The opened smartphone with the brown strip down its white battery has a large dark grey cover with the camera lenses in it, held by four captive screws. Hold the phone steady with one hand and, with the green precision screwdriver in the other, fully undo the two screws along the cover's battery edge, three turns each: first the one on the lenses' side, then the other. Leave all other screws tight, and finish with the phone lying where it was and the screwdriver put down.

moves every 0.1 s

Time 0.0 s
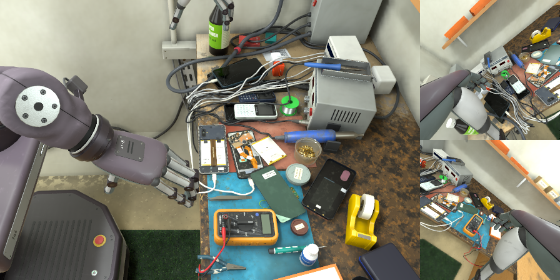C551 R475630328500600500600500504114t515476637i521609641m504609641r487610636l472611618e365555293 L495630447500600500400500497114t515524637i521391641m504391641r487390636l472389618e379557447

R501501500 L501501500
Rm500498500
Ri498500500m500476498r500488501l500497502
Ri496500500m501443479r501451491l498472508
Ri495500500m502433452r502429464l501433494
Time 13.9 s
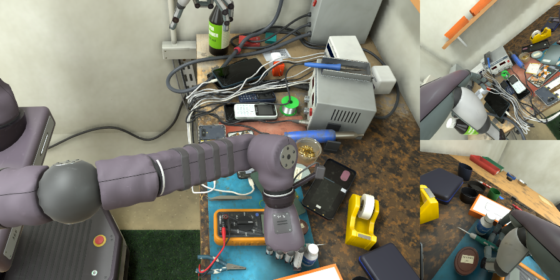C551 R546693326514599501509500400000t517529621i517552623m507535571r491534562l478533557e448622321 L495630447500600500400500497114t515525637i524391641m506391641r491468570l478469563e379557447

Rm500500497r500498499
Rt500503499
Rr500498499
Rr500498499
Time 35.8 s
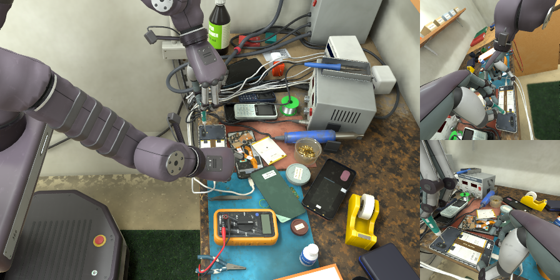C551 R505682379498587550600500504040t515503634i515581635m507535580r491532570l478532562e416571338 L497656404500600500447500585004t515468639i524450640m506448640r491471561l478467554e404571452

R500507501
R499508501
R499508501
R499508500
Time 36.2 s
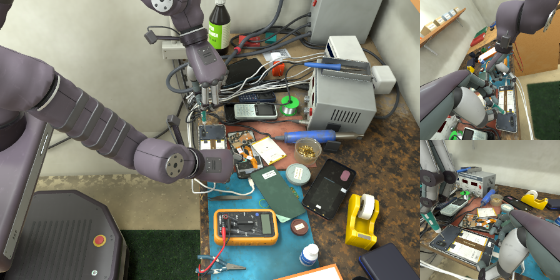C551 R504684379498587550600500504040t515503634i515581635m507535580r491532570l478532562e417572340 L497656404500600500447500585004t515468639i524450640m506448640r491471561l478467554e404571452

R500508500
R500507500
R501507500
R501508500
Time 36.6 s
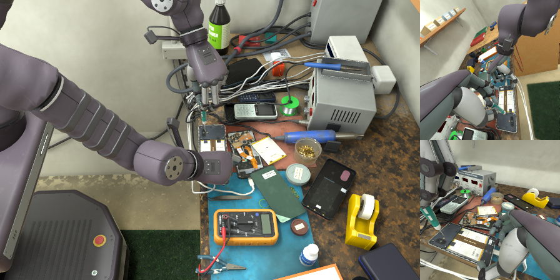C551 R504686379498587550600500504040t515503634i515581635m507535580r491532570l478532562e418573341 L497656404500600500447500585004t515468639i524450640m506448640r491471561l478467554e404571452

R501508500
R501508500
R501507499
R501508499
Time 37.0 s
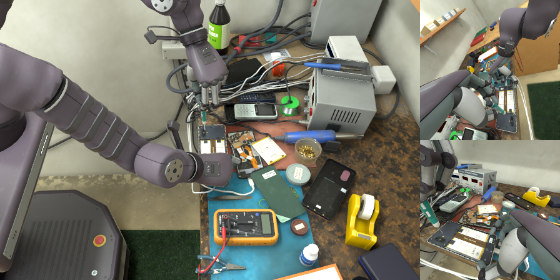C551 R504688379498587550600500504040t515503634i516580634m507535580r491532570l478532562e419574343 L497656404500600500447500585004t515468639i524450640m506448640r491471561l478467554e404571452

R501501500i499501500
hold
Ri499503501
R501501499
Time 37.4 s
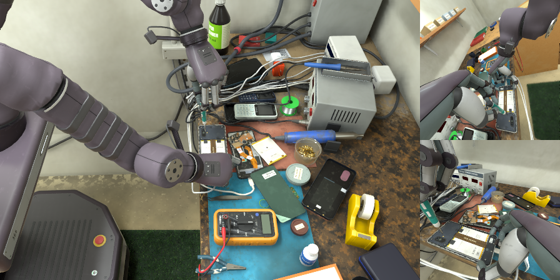C551 R504688380498587550600500504040t515503634i515580634m507535580r491532570l478532562e418574343 L497657404500600500447500585004t515468639i524450640m506448640r491471561l478467554e404571452

hold
Ri499502500
hold
R501503499500500499500
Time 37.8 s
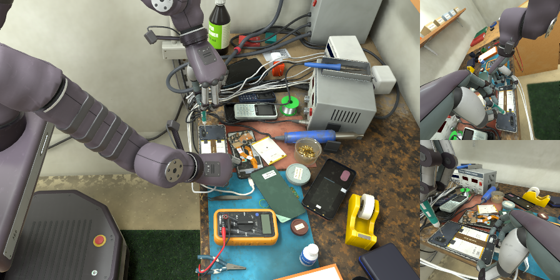C551 R504688379498587550600500504041t515503634i515582635m507535580r491532570l478532562e418574342 L497656404500600500447500585004t515468639i524450640m506448640r491471561l478467554e404571452

R500504499500500497500
R500504499500500496500
hold
Ri500501500
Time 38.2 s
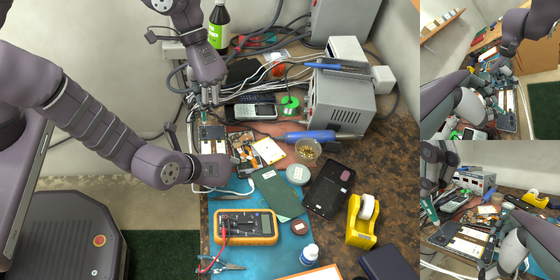C551 R504688379502587550600496504041t515503634i515582634m507535580r491532570l478532562e418574345 L497656404500600500447500585004t515468639i524450640m506448640r491471561l478467554e404571452

hold
hold
R501502500 L501502499500511501500
L501503499500523501500
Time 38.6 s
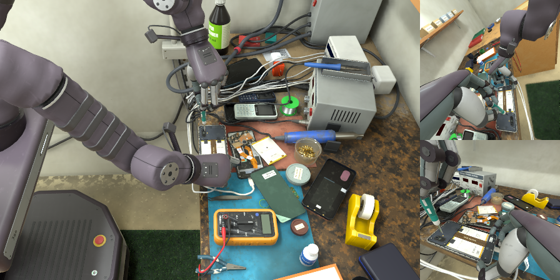C551 R504688379502587550600496504041t515503634i515582634m507535580r491532570l478532562e418574346 L497656404500600500454500589004t515468639i524450640m506448640r491471561l478467554e405571452

L502505499500535502500
Ri500500501 L502506498500541502500
L502506498500544502500
L501506498500545503500
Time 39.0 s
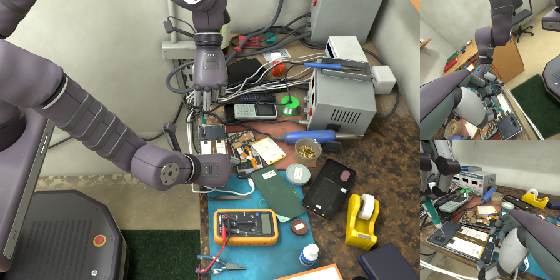C551 R504688379502587550600495504041t515503634i515582635m507535580r491532570l478532562e418574346 L497658404498600501503499600004t515468639i524450640m506448640r491471561l478467554e416582455

Ri499500500 L501506498500545503500
L501506498501545503500
L501505498501543502500
L501505498501540502500
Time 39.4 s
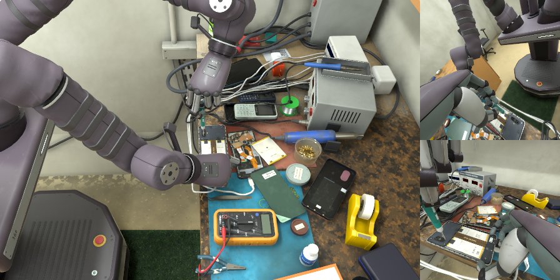C551 R504688379502587550600495504041t515503634i515581635m507535580r491532570l478532562e418574346 L497660403497600503555499583004t515468639i524450640m506448640r491471561l478467554e429595448

L501505498501535502500
Rt499500500 L501504497501528502500
L501503498501517502500
L501502499501508501500
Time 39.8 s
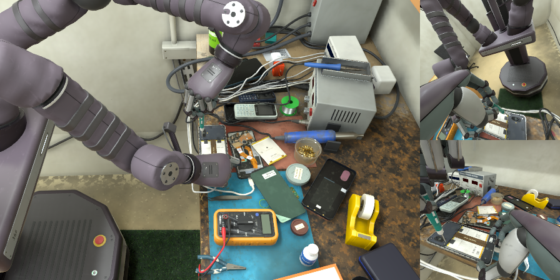C551 R504688379502587550600495504041t515502634i515582635m507535580r491532570l478532562e418574346 L496661403496600504578501562004t515468639i524450640m506448640r491471561l478467554e436602440

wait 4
Rt500500499
L501501499
hold
Rt500500501
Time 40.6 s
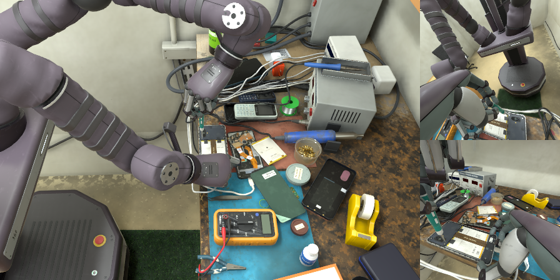C551 R504688379502587550600495504041t515502633i515582635m507535580r491532570l478532562e418574346 L496661403496600505579500561004t515468639i524450640m506448640r491471561l478467554e436602439

Rt500500501 L502501499
hold
hold
R501503500500500499500i501500500
R501503500500500498500
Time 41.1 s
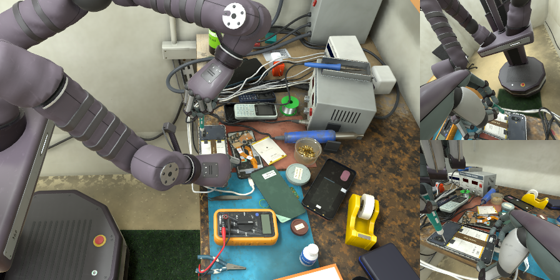C551 R504689379503587550600495504041t515502634i515581634m507535580r491532570l478532562e418574346 L497661402496600505579500561004t515468639i524450640m506448640r491471561l478467554e436602439

R500503500 L501501500
Ri499500500
R501502500
Ri499499500
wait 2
L501502501
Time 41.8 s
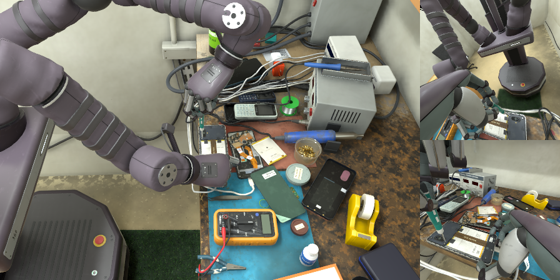C551 R504689379504586550600493504041t515502634i515582634m507535580r491532570l478532562e417575347 L496661403496600505579500561004t515468639i524450640m506448640r491471561l478467554e436602439

L501502501501500501500
Rt500501499
L502502500
hold
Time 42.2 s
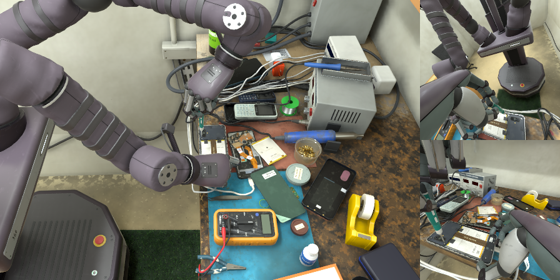C551 R504689379504586550600493504041t515503633i515582634m507535580r491532570l478532562e417575347 L496661403495600506579500561004t515468639i524450640m506448640r491471561l478467554e436602439

Ri499499500
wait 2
Rt499500501 L501502500
L501503500
Ri500498501 L501504500
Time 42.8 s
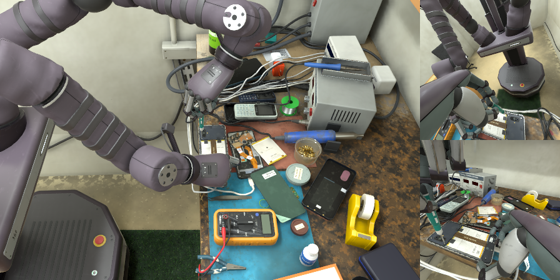C551 R504689379504586550600493504041t515502634i515582634m507535580r491532570l478532562e417575347 L496661403495600506579500561004t515468639i524450640m506448640r491471561l478467554e436602439

L501505500
Ri500498500
hold
hold
L502501500
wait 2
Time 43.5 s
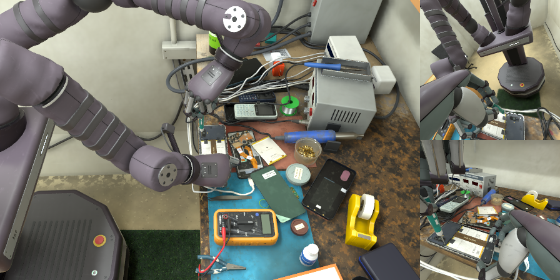C551 R504689379504586550600493504041t515502634i515581635m507535580r491532570l478532562e417575347 L496662403495600506579500561004t515468639i524450640m506448640r491471561l478467554e436603439

L501499500
L501498500
hold
Rt500501499
